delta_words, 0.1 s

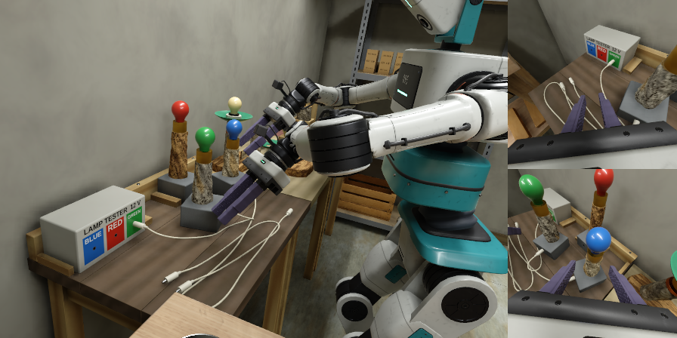R 5 320 1045, -68 71 -19, -28 0 96, 82. L -35 386 713, -65 69 -30, -44 -1 90, 32. Base. Camera 1239, 4 35 94, 99 -10 0

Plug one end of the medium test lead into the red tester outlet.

R right 0 L left 14 down 7 near 28 tipnear 1 ccw 9 tipleft 1 B500500500
